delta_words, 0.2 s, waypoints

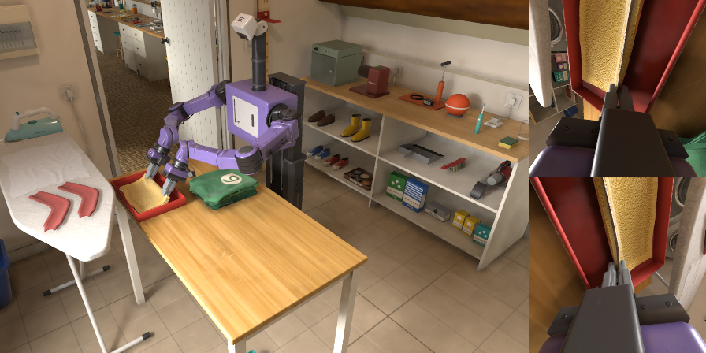R -527 919 1579, -47 81 -35, -64 -58 -49, 7. L -421 919 1439, -47 81 -35, 65 58 49, 8. Base. Camera 1763, 0 50 86, 100 0 0

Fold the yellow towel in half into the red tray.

R right 2 down 3 away 2 tipaway 0 close 1 L right 3 down 3 away 1 tipaway 0 close 1 B500500499
